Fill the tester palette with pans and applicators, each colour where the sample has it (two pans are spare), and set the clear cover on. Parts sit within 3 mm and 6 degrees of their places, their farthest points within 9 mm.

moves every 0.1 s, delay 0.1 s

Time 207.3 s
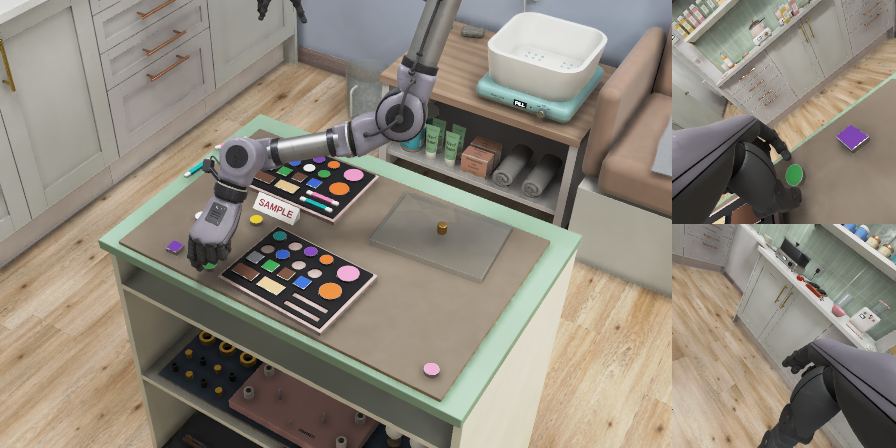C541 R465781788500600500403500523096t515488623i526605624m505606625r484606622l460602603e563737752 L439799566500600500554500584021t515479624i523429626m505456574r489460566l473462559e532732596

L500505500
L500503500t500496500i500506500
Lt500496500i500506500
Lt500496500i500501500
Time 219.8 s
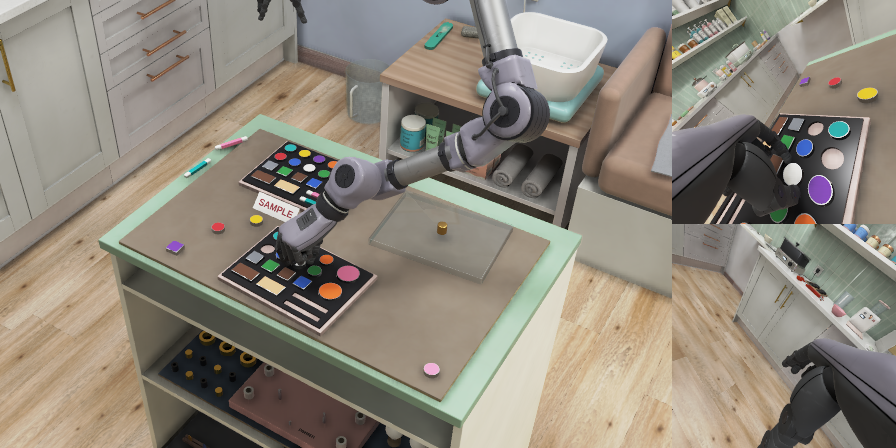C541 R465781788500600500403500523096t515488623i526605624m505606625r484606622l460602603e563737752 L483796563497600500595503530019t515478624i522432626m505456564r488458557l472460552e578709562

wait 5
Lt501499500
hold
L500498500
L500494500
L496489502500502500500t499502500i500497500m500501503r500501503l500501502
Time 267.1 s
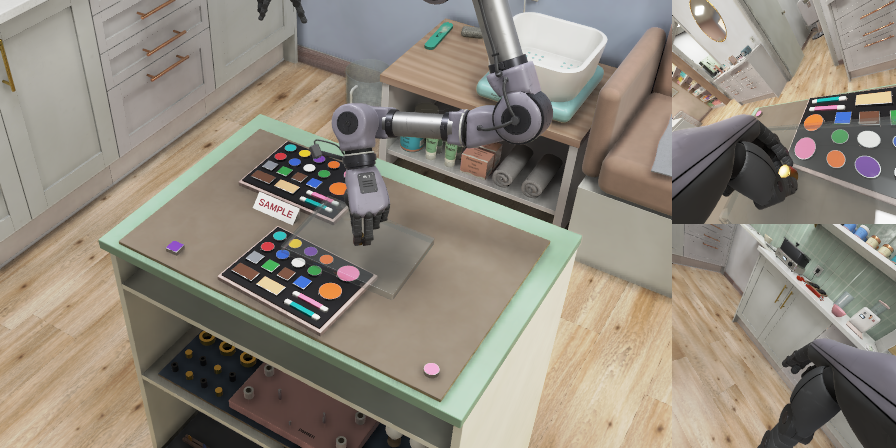C541 R465780788500600500403500523096t515488623i526605624m505606625r484606622l460602603e563737752 L508786569500600500479500598011t516467624i522440625m505441625r488457555l472460551e580724579

L454499481500503501500
L456499482500502501500
L462499483500502500500
L470500487
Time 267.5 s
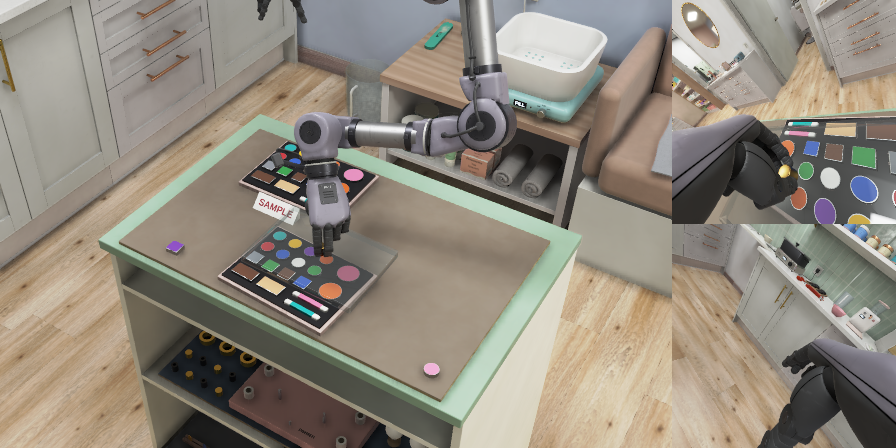C541 R465781788500600500403500523096t515488623i526605624m505606625r484606622l460602603e563737752 L489786561500600500482500598011t516467624i522440625m505441625r488457555l472460551e564726577

L479502491
L490504496499501501500
L497505499
L500504500
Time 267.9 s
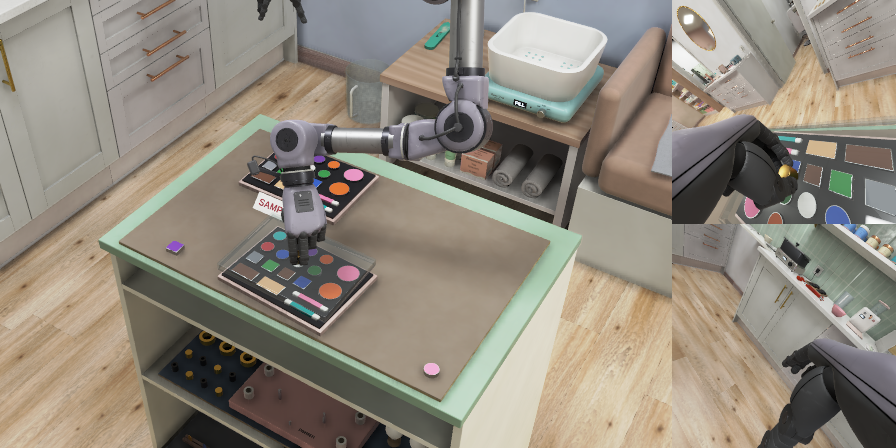C541 R465780788500600500403500523096t515488623i526605624m505606625r484606622l460602603e563737752 L482787558500600500484500599011t516467624i522440625m505441625r488457555l472460551e560727579

hold
Lt502475490l500499500
L500499500
hold
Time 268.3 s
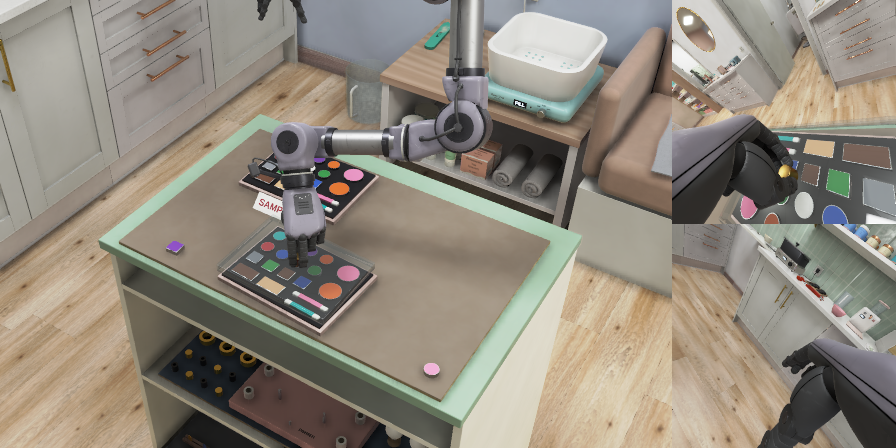C541 R465780788500600500403500523096t515488623i526605624m505606625r484606622l460602603e563737752 L482788558500600500484500599011t515467624i522440625m505441625r488457555l472460551e560727579

hold
hold
L500500501500501499500
L500503501499503497500
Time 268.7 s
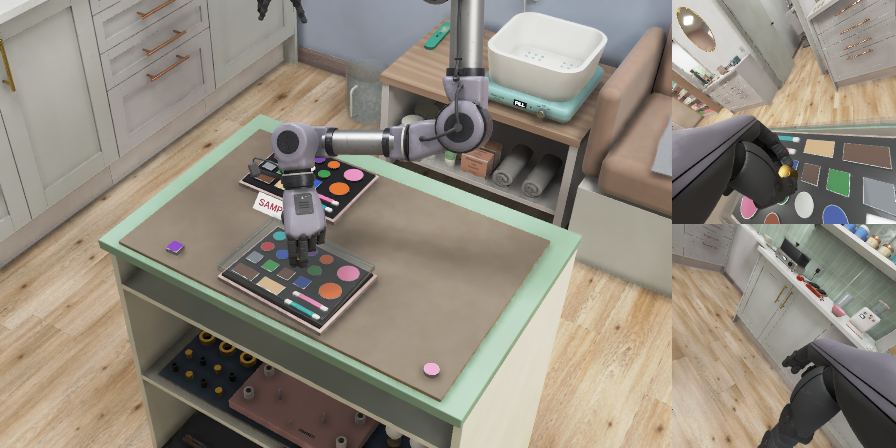C541 R465781788500600500403500523096t515488623i526605624m505606625r484606622l460602603e563737752 L482788558500600500484500599011t515467624i522440625m505441625r488457555l472460551e560727579

L500505502499504496500
L500505501
L500505500
L499505499
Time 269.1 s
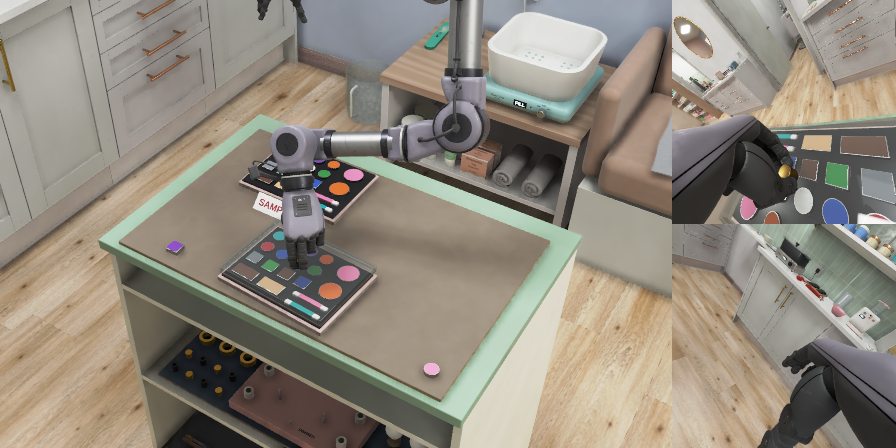C541 R465781788500600500403500523096t515488623i526605624m505606625r484606622l460602603e563737752 L482791558504600499488502599011t515467624i522440625m505441625r488457555l472460551e559729582

L499505500
L500504500
L500503500
hold
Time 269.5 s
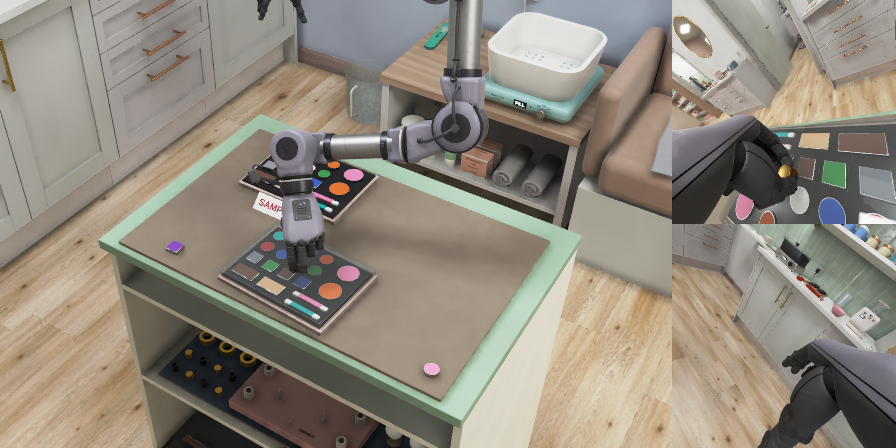C541 R465781788500600500403500523096t515488623i526605624m505606625r484606622l460602603e563737752 L482793558504600499488502599011t515467624i522440625m505441625r488457555l472460551e559730583

hold
L500499500
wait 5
L500500499500500499500t501484495i499508497m500508496
L500500499500500498500t500497499i500501499m500502499
Lt500501500i500499500m500499500
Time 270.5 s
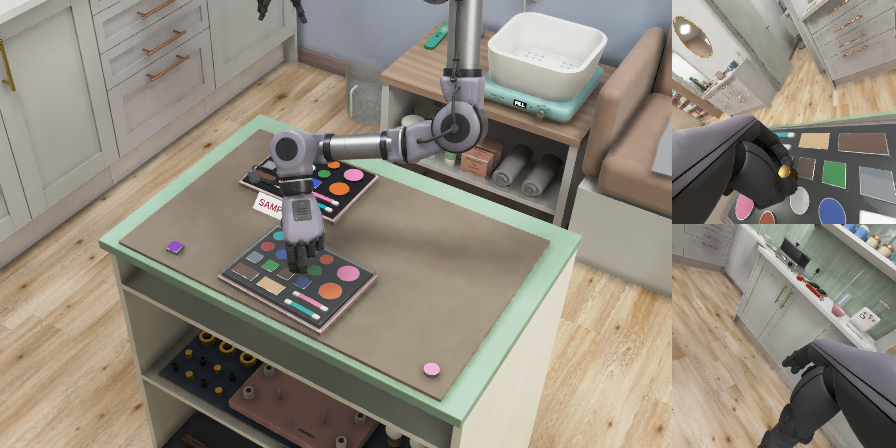C541 R465780788500600500403500523096t515488623i526605624m505606625r484606622l460602603e563737752 L482793558505600499488502599013t515468624i522439625m505440626r488457555l472460551e558730583

L500500500
Lt500501500i500499500m500499500
L500499500
L500496500500500501500t500504500i500496500m500496500
L500491500500500502500t500507500i501491500m500490499r500502504l500502503
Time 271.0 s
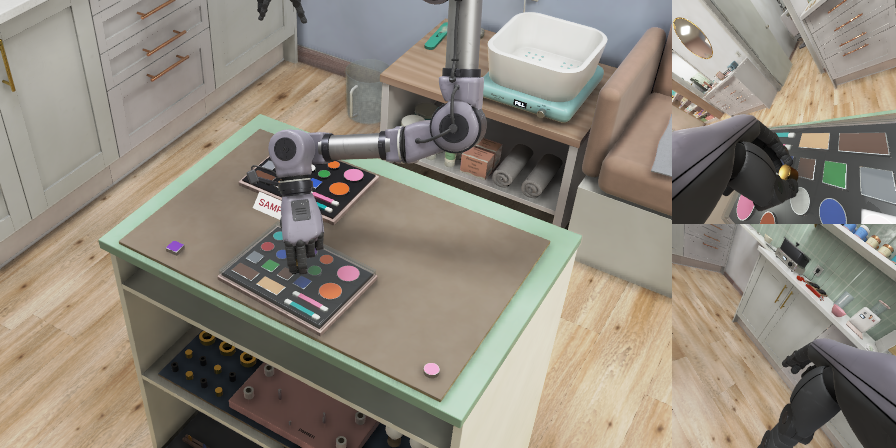C541 R465781788500600500403500523096t515488623i526605624m505606625r484606622l460602603e563737752 L482792558504600499488502599020t515471624i522435625m505437626r488457556l472460551e558729583

L501481500t500509500i501490500m500488499r500503506l501502505
L501471501t500510500i501489500m500489500r500503507l501502506
L503459504t500511500i501490500m500490500r500501506l500501505
L506455508t500511500i501489500m500490500
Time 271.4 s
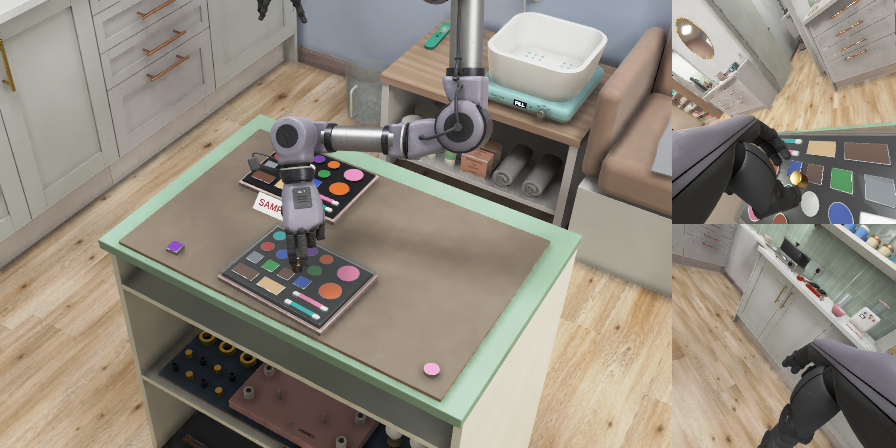C541 R465781788500600500403500523096t515488623i526605624m505606625r484606622l460602603e563737752 L483781559503600499488502599044t515482624i523423625m505424625r489461563l473462558e560725576

L511464513500500500500t500511500i501489500m500490500r500499503
L515478518t500511500i501489500m500490500l500500501
L518491521t500511500i501490500m500489500r500500501
L516497520t500511500i501490500m500489500
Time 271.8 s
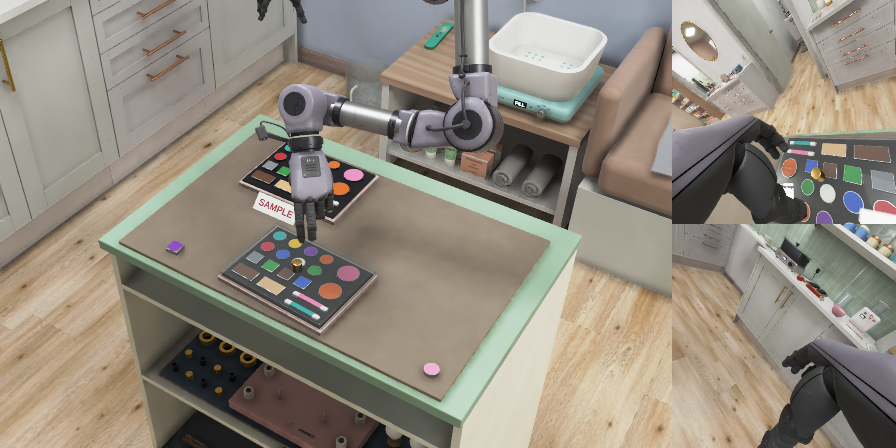C541 R465781788500600500403500523096t515488623i526605624m505606625r484606622l460602603e563737752 L488770565503600498488502599071t515496624i525409625m505410625r489460566l473462559e564723573

L512500514t500511500i501490500m500489500
L507501509t500511499i501493500m500489500
L503500504t500509499i501495500m500491500
L501500502i500495499
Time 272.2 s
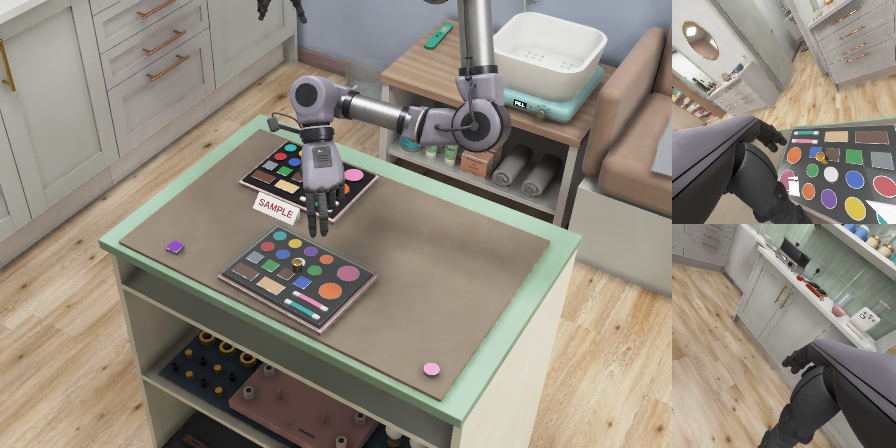C541 R465780788500600500403500523096t515488623i526605624m505606625r484606622l460602603e563737752 L492770570503600498488502599096t515511623i526397625m505395625r489460566l473462559e567725577

hold
hold
hold
hold
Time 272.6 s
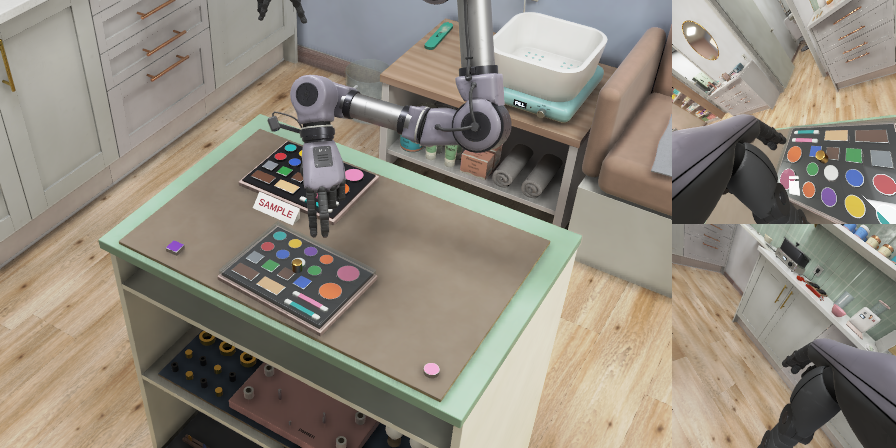C541 R465781788500600500403500523096t515488623i526605624m505606625r484606622l460602603e563737752 L492770570503600499488502599096t515512623i526396625m505394625r489460566l473462559e567725577

hold
hold
hold
hold
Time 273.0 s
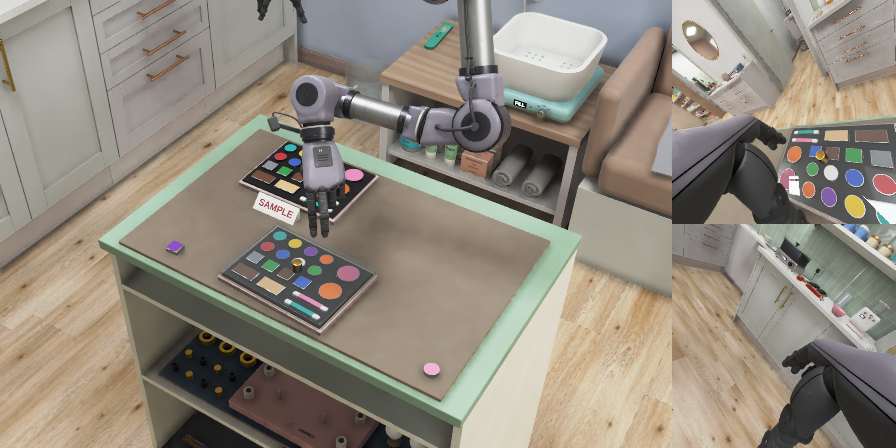C541 R465781788500600500403500523096t515488623i526605624m505606625r484606622l460602603e563737752 L492770570503600499488502599096t515512623i526396625m505394625r489460566l473462559e567725577

hold
hold
hold
hold
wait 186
done
